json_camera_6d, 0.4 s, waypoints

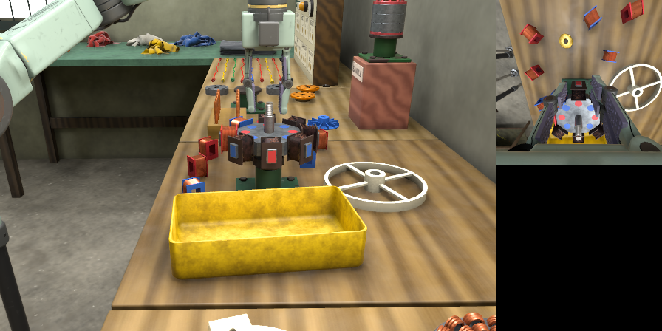R 33 -113 755, 1 92 39, 100 -2 1, 42. Base. Camera 328, -1 -92 -38
{"arm": {"position": [0.033, -0.113, 0.755], "rotation": [-0.011, -0.390, 0.921, 1.000, -0.017, 0.005], "gripper": 0.042}, "base": [0.000, 0.000, 0.000]}

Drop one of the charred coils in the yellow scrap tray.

{"arm": {"position": [0.033, -0.088, 0.765], "rotation": [-0.012, -0.385, 0.923, 1.000, -0.014, 0.007], "gripper": 0.042}, "base": [0.000, 0.000, 0.000]}
